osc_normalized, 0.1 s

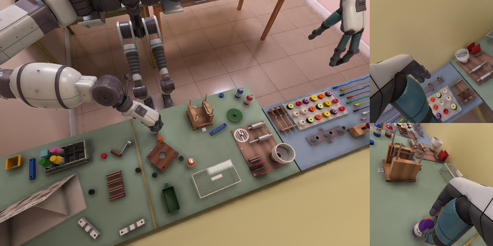R 623 -43 85, 0 -1 -100, 66 75 0, 21, tips 21 29 154, 23 86 155, 8 54 91. L 599 660 325, 0 0 -100, -100 0 0, 119, tips 22 14 152, 30 -130 154, 6 -130 154. Base. Camera 957 14 767, -41 12 -91, 27 96 0

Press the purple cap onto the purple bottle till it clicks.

[0.000, -0.001, 0.032, 0.000, 0.000, 0.000, 0.70, 0.004, 0.053, 0.001, 0.001, -0.020, 0.000, 0.000, 0.000, 0.000, 0.000, 0.000, 0.000, 0.000, 0.000, 0.000, -1.00, 0.000, 0.000, 0.000, 0.000, 0.000, 0.000, 0.000, 0.000, 0.000, 0.000, 0.000, 0.000]
